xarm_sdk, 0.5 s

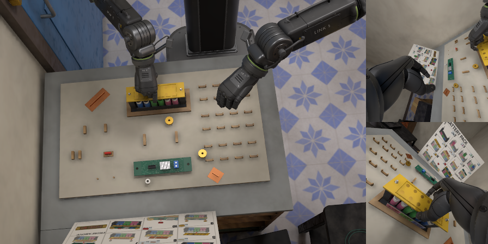R 428 -220 107, 1 2 -100, 100 0 1, 30, tips 13 9 104, 13 65 105, 5 37 53, -9 35 47, -18 35 43. L 542 -19 282, 19 -11 -98, -52 83 -20, 11, tips 12 -23 105, 13 -56 106, 5 -37 62, -8 -34 55, -18 -33 50. Base. Camera 960 -101 1364, -32 -3 -95, 7 100 -6
right.set_servo_cartesian([427.8, -220.2, 106.9, 179.3, -1.4, 89.8])
right.set_gripper_position(312)
right.move_thumb(12.5, 8.8, 104.5)
right.move_index(12.6, 64.6, 105.1)
right.move_middle(5.5, 37.5, 53.0)
right.move_ring(-8.8, 34.9, 47.1)
right.move_little(-18.3, 34.8, 42.6)
left.set_servo_cartesian([542.4, -19.2, 281.5, -168.5, 5.7, -146.8])
left.set_gripper_position(116)
left.move_thumb(12.5, -22.8, 104.8)
left.move_index(13.0, -56.1, 105.7)
left.move_middle(5.4, -36.6, 62.0)
left.move_ring(-8.0, -34.1, 55.5)
left.move_little(-17.7, -33.0, 50.2)
base.move(0.0, 0.0, 0.0)

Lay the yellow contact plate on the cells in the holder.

right.set_servo_cartesian([427.0, -220.0, 93.9, 179.3, -1.4, 89.8])
right.set_gripper_position(150)
right.move_thumb(12.8, 21.0, 103.4)
right.move_index(13.7, 53.4, 103.3)
right.move_ring(-9.0, 35.1, 46.9)
right.move_little(-17.9, 34.8, 42.5)
left.set_servo_cartesian([542.3, -19.0, 281.6, -168.5, 5.7, -146.8])
left.set_gripper_position(118)
left.move_thumb(12.4, -22.7, 104.8)
left.move_index(12.9, -56.0, 105.7)
left.move_middle(5.4, -36.5, 62.0)
left.move_ring(-8.0, -34.2, 55.6)
left.move_little(-17.5, -33.0, 50.2)
base.move(0.0, -0.1, 0.0)
